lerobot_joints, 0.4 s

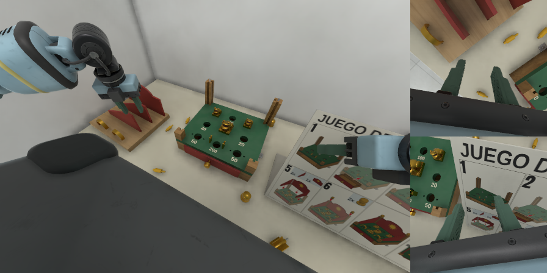R joints 92 40 -45 134 -116 103 49, 466 -146 246, 52 24 -82, 43 -90 0, 49. L joints 137 87 -101 123 -90 95 71, 393 442 180, 9 6 -99, 59 -81 1, 42. Torso joints 405. Base. Camera 181 36 503, 55 29 -78, 47 -88 0
{"right_j1.pos": 92.4, "right_j2.pos": 40.1, "right_j3.pos": -44.9, "right_j4.pos": 133.6, "right_j5.pos": -116.0, "right_j6.pos": 103.0, "right_j7.pos": 49.4, "right_grip.pos": 45, "left_j1.pos": 137.2, "left_j2.pos": 87.2, "left_j3.pos": -101.4, "left_j4.pos": 122.7, "left_j5.pos": -90.4, "left_j6.pos": 94.6, "left_j7.pos": 71.3, "left_grip.pos": 39, "t1.pos": 404.9, "forward.pos": 0.0, "left.pos": 0.0, "turn_left.pos": 0.0}

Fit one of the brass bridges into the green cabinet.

{"right_j1.pos": 92.4, "right_j2.pos": 40.2, "right_j3.pos": -44.9, "right_j4.pos": 133.5, "right_j5.pos": -116.0, "right_j6.pos": 103.0, "right_j7.pos": 49.4, "right_grip.pos": 45, "left_j1.pos": 133.0, "left_j2.pos": 93.0, "left_j3.pos": -102.5, "left_j4.pos": 131.9, "left_j5.pos": -106.1, "left_j6.pos": 94.9, "left_j7.pos": 93.3, "left_grip.pos": 37, "t1.pos": 404.9, "forward.pos": 0.0, "left.pos": -0.1, "turn_left.pos": 0.0}
